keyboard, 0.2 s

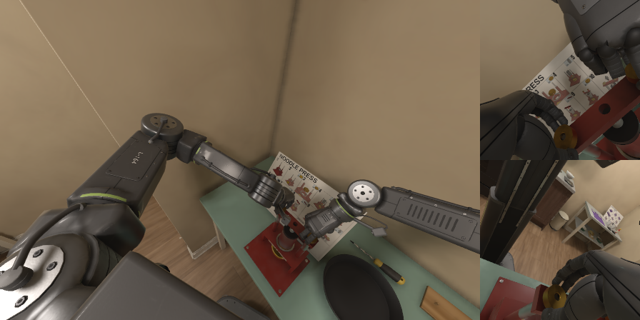R 224 516 185, -1 100 0, -95 -1 -30, 28, tips 13 19 105, 20 60 105, 4 59 105, -8 36 47, -18 35 43. L 146 516 282, -1 100 -1, -80 -1 -60, 29, tips 13 -19 105, 20 -61 105, 5 -60 105, -8 -34 53, -18 -33 47. Base. Camera 802, 0 70 71, 100 0 0

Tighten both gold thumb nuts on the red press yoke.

R> r1 q4 thumb 0 -2 0 ring 0 0 1 L> q4
